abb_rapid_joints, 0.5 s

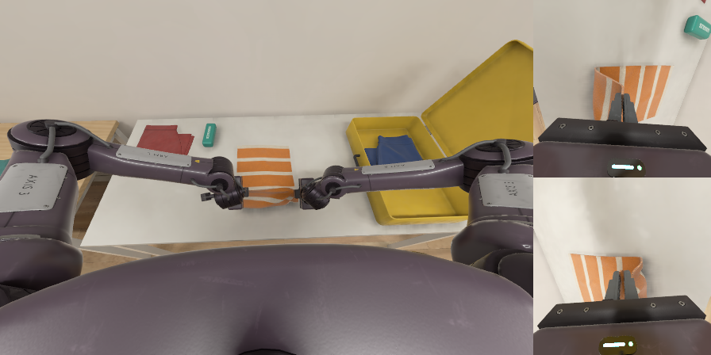R joints 70 47 -117 112 -33 -50 46, 431 -164 120, 47 0 -88, -88 0 -47, 7. L joints 80 29 -118 112 -55 -48 76, 429 89 159, 47 0 -88, 88 -1 47, 3. Torso joints 882. Base. Head -3 60. Camera 122 -4 796, 50 -3 -87, -5 -100 0
T_ROB_R: MoveAbsJ [70.5,47.3,-116.6,112.2,-33.5,-49.9,45.8], vmax, fine, tool0;
T_ROB_R: g_MoveTo 7.1;
T_ROB_L: MoveAbsJ [79.8,29.2,-117.7,112.2,-55.4,-48.0,76.0], vmax, fine, tool0;
T_ROB_L: g_MoveTo 2.7;
Set_torso [881.8];
Set_base [0.0,0.0,0.0];
Set_head [-3.0,60.0];

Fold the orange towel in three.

T_ROB_R: MoveAbsJ [71.2,48.0,-115.8,113.5,-35.7,-49.8,47.1], vmax, fine, tool0;
T_ROB_R: g_MoveTo 7.3;
T_ROB_L: MoveAbsJ [80.5,29.5,-116.7,113.2,-57.5,-47.4,77.3], vmax, fine, tool0;
T_ROB_L: g_MoveTo 0.0;
Set_torso [834.0];
Set_base [0.0,0.3,0.0];
